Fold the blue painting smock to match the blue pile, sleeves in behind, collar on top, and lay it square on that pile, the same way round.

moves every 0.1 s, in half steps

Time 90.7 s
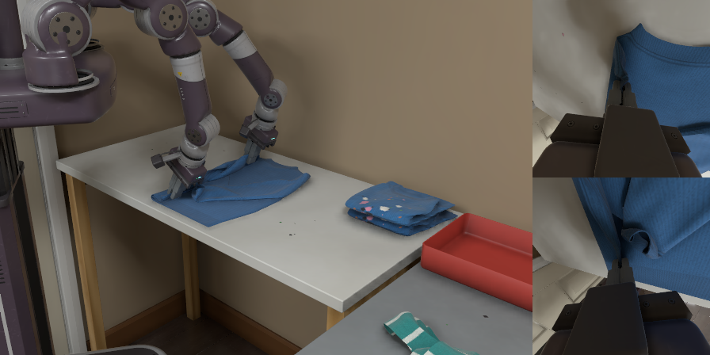C523 R443653587462586535563552442004e447538554 L488651641470591528567541438006e459547621

R503500494 L504502495495500496500
R502498495 L502502495497500495500
R503498496 L500500496498500497500
hold
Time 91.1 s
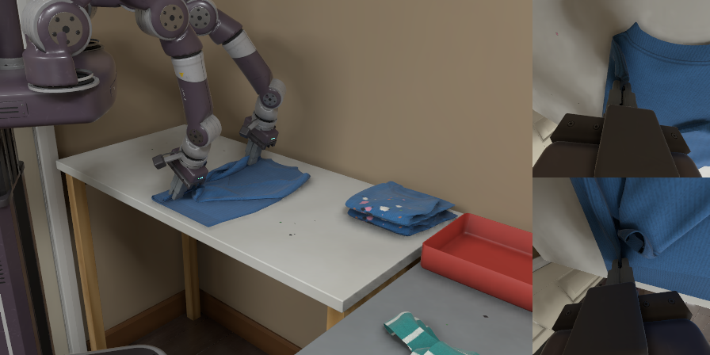C523 R444653586462586535563552441004e447538553 L489651641473593526568538437006e459546621

L499500498
hold
hold
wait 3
L497498502
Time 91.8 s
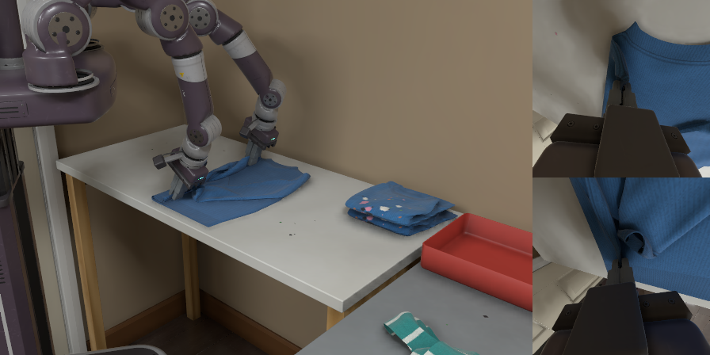C523 R444653586462586535563551441004e447538553 L489652640473593526568538437006e459546621

hold
hold
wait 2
R497500499500500500515 L499498498500500500515
hold
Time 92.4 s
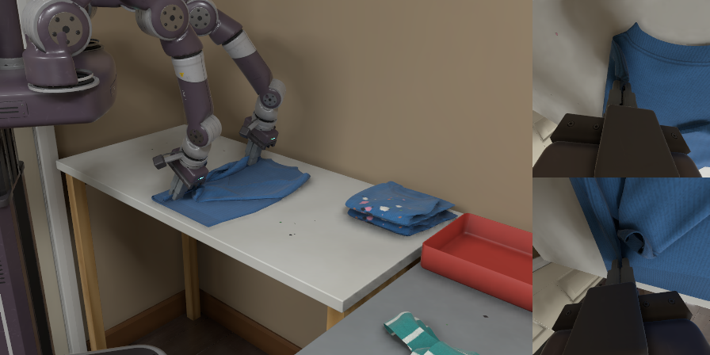C523 R444653586462586535563551441018e447538553 L489652641473593526568538437009e459546621

R498498501
hold
hold
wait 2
R500496496499500498500 L499496498499500498500
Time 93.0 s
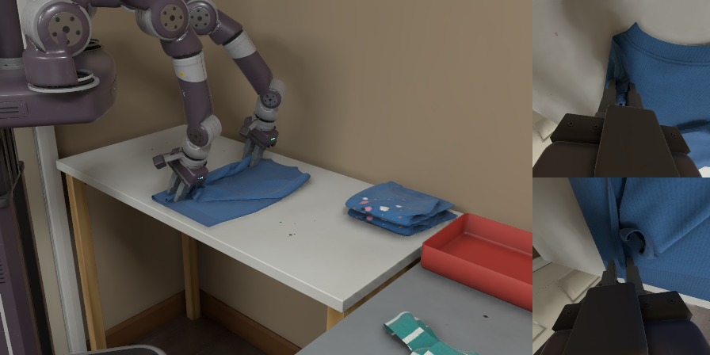C523 R444653587462586535563551441019e447538553 L489652641473593526568538437021e459546621

R504494491 L500494496498500497500
R507490487498500497500 L503490494495500496500
R509486483 L509488491494500494500
R511482482495500496500 L510486490493500492500
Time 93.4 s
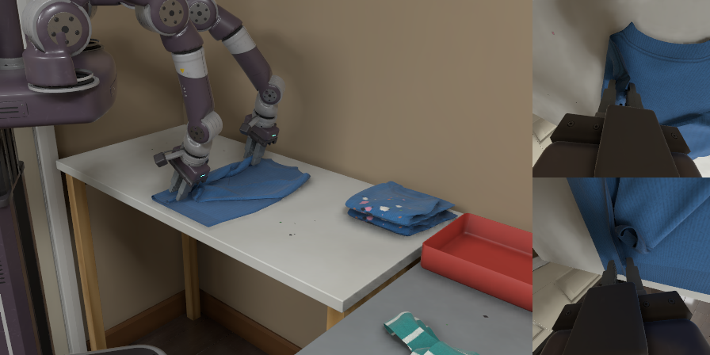C523 R445651584464587534564550441019e448535552 L490650640475594523569534436021e459543622

R512480484492500493500 L509484488492500491500
R513478486490500490500 L510480490491500489500
R513476486488498486500 L509478488490500490500
R513476486487498485500 L511474487491500491500
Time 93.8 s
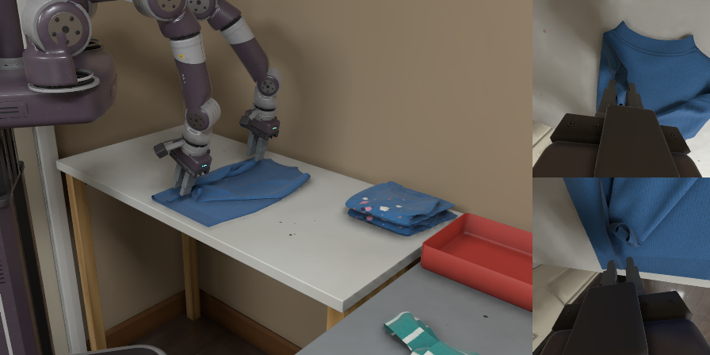C523 R449646581472592526568538437019e447528552 L493646637483597516571523434021e458537623

R513474486485500485500 L512472489491500491500
R513474486485500485500 L510470490491500491500
R515476485487500485500 L511470491492500491500
R516480484487500485500 L511472491492500491500
